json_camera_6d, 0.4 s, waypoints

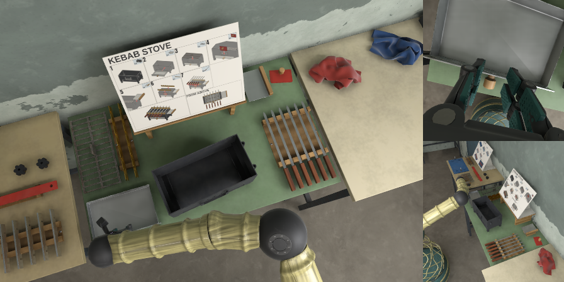R -304 322 1103, -5 9 99, 96 -27 8, 39. Base. Camera 1221, 0 -29 -96
{"arm": {"position": [-0.304, 0.322, 1.103], "rotation": [-0.278, -0.958, 0.077, 0.959, -0.272, 0.075], "gripper": 0.039}, "base": [0.000, 0.000, 0.000]}

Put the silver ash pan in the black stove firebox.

{"arm": {"position": [-0.305, 0.332, 1.148], "rotation": [-0.277, -0.958, 0.076, 0.959, -0.271, 0.077], "gripper": 0.039}, "base": [0.000, 0.000, 0.000]}
